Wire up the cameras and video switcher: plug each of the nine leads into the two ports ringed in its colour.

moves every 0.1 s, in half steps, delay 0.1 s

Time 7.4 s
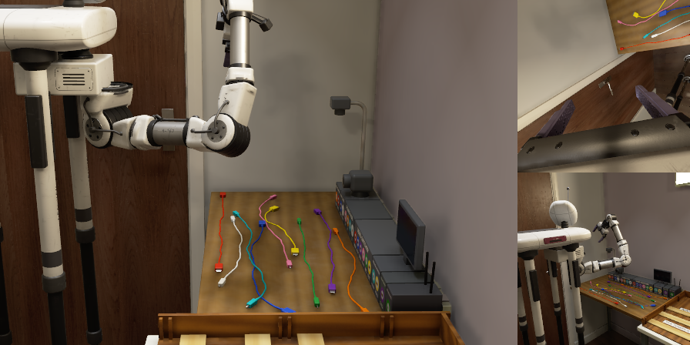C516 R479539706483562576492577436110e481583624

R470444497546468525500e535574589
R462454500542460521500e529566591
R456460497539456518500e521554590
R453460492538452516500e516550594
R454462486537450517500e511546600
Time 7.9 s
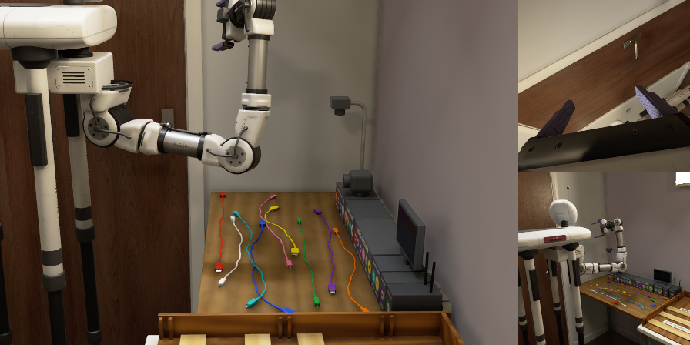C516 R470526705447522582491594468110e488600644

R458468482536450520500e504546604
R467474474536448520500e497546604
R477480467537448522500e488548605
R489484464536448524500e480546604
R500492462533446526500e472548605
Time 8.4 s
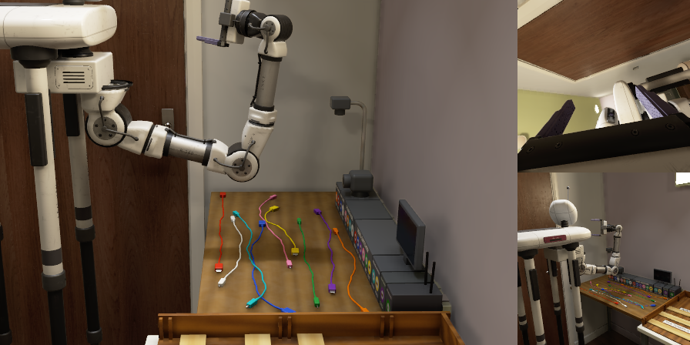C516 R461518698415486551482598496110e489612671

R513500461532446529500e463548603
R526508462534448531500e454550600
R537518465532448532500e445550596
R549528472528448534500e437550591
R558538480527448535500e430550584
